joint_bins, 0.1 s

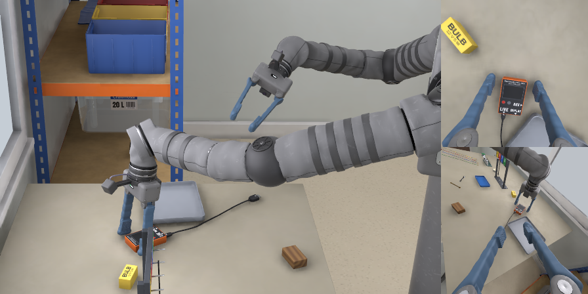R joints 38 49 -40 111 -104 62 -80, 540 -95 220, 28 82 -49, 90 -5 42, 40. L joints 68 16 -72 43 88 -96 108, 708 225 21, 9 12 -99, 79 -61 0, 85. Camera 99 1552 984, 26 -86 -44, -95 -30 3

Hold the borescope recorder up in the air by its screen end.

128 128 128 128 128 128 128 82 128 128 128 128 128 128 128 93
